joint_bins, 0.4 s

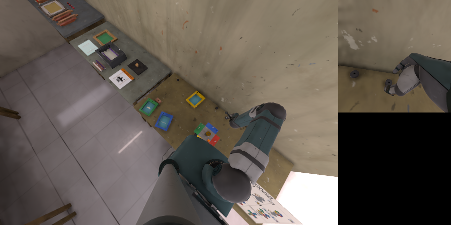R joints 1 86 88 -35 32, 615 25 896, 15 31 -94, 90 -43 0, 28, tips 15 17 124, 15 77 126, 7 43 74. Torso joints 966. Base. Camera -18 210 1892, 27 24 -93, 66 -75 0

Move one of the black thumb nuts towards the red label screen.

130 154 91 137 133 73 128 128 128 128 128 128 128 128 128 128 128 128 128
